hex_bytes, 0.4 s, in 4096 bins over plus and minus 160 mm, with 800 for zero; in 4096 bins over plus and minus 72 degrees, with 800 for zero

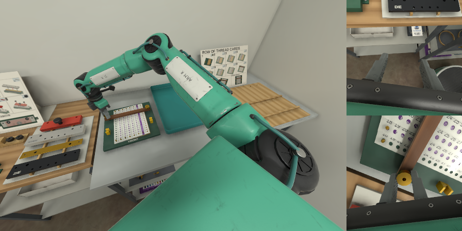R -384 482 458, 0 100 -2, 83 -1 -56, 25. L -595 411 -34, -5 79 61, 100 0 8, 60. Base. Head -39 46. Camera 1343, 0 72 69, 100 0 0

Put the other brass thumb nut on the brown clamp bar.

7FF7FB8028057FD970A20800800800800800800745800800800800800
